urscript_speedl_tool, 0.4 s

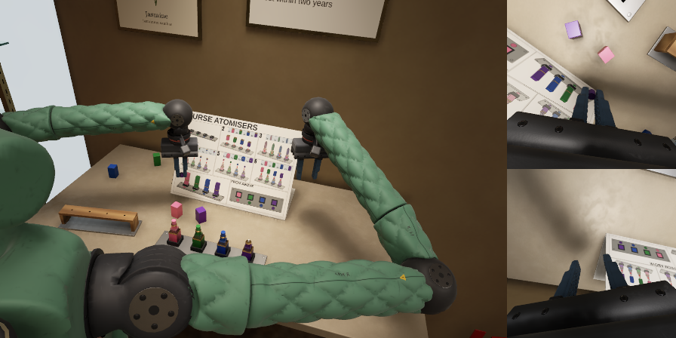R 203 606 915, 0 100 0, -99 0 -16, 40. L -195 658 967, 0 100 0, -99 0 -15, 12. Base. Camera 1638, 3 54 84, 100 -6 0

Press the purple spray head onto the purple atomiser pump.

speedl(in_tool([0.000, 0.000, 0.000, 0.00, 0.00, 0.00]), a=5) # right
rq_move(162) # right
speedl(in_tool([0.202, -0.134, 0.001, 0.00, 0.00, 0.00]), a=5) # left
rq_move(255) # left
set_base([0.000, 0.000, 0.000])
